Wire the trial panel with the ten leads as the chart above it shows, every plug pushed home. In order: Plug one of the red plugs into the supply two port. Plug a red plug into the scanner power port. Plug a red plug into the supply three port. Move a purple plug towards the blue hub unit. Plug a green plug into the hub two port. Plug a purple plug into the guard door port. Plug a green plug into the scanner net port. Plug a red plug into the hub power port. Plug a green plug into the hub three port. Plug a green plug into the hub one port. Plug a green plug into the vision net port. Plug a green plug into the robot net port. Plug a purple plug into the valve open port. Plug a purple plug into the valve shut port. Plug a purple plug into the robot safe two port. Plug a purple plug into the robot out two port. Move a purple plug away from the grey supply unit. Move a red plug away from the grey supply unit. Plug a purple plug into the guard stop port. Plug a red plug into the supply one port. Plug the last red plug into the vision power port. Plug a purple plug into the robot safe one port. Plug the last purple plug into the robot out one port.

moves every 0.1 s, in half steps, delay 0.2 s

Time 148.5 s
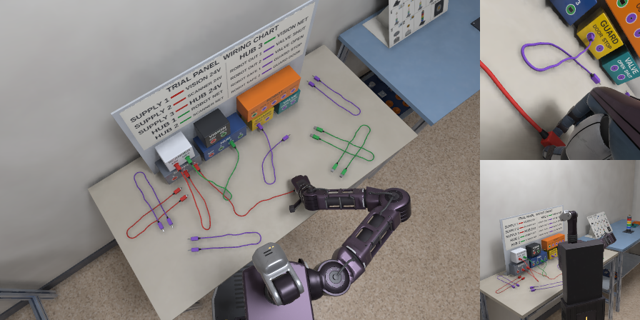C567 R557829354518598508461500592004t513527604i514549606m505537554r492535548l482534544e618754316

R489502505513468479500t501506498r500500501l500500501
R489502505515468479500
R489502505516468481500m500500501
R491502504518468482500e502518495
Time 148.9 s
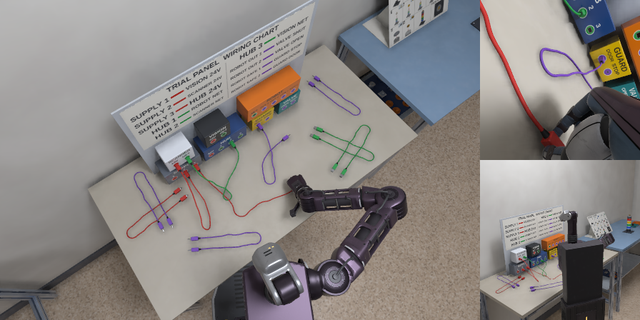C567 R555829355529593522442499581004t513527604i514549605m505537555r492536548l482534544e616756318

R491502504518468482500e509522490
R493502503518468482500e509518490
R493502503519468484500e510518487
R491502504522466485500e513520484
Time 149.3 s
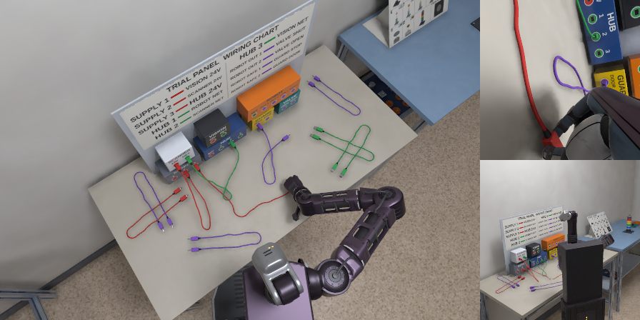C567 R554829357534584541424500565004t513526604i514549605m505537555r492535549l482534545e616759318

R493502503523466486500e511516485
R493502503523468488500
R494502502520474490500
R494502502514480492500
